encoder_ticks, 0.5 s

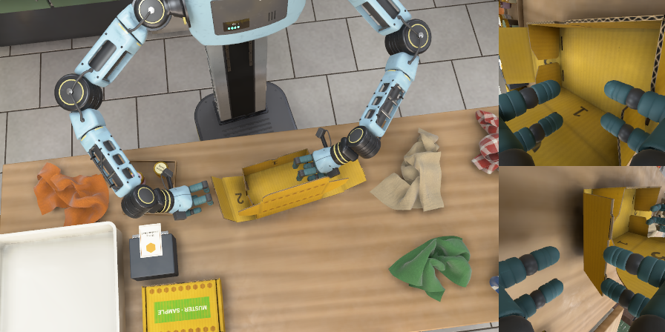R joints 52 62 -68 84 121 -67 -87, 480 -237 95, -1 71 -70, -2 70 71, 37, tips 19 -27 111, 19 26 111, -19 26 111, -19 -26 111. L joints 53 41 -72 89 103 -54 -59, 476 34 79, -3 -73 -68, -4 68 -73, 37, tips 19 27 111, 19 -26 111, -19 -26 111, -19 27 111. Torso joints 786. Base. Camera 863 -200 1411, -32 7 -94, 27 96 -2
2644,2759,1271,3000,3430,1288,1058,37,19,-27,111,19,26,111,-19,26,111,-19,-26,111,2646,2509,1232,3061,3226,1434,1376,37,19,27,111,19,-26,111,-19,-26,111,-19,27,111,786,0,0,2048

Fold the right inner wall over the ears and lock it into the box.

2594,2688,1270,2964,3429,1341,1031,37,19,-26,110,19,26,111,-19,27,111,-19,-27,111,2629,2509,1237,3056,3236,1447,1358,39,19,31,113,19,-26,111,-19,-27,111,-19,33,112,785,0,0,2048
